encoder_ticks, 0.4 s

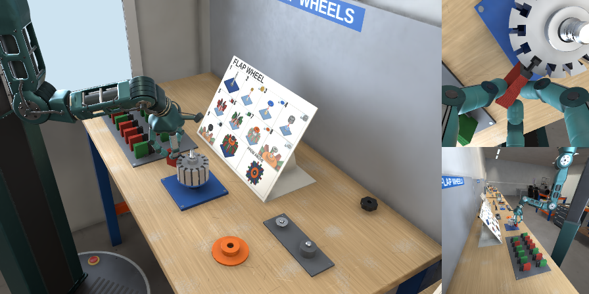R joints -23 -6 108 35 -77 124, 339 185 92, 2 5 -100, -19 -98 -5, 15, tips 0 -19 152, 12 7 150, -13 7 151. Torso joints 832. Base. Camera 833 -650 765, -31 77 -56, 93 37 0
1781,1981,3280,2443,1170,3463,15,0,-19,152,12,7,150,-13,7,151,832,0,0,2048

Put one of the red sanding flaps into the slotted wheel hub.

1891,2029,3226,2543,919,3156,0,0,-5,146,10,-1,148,-9,-2,147,831,0,0,2048
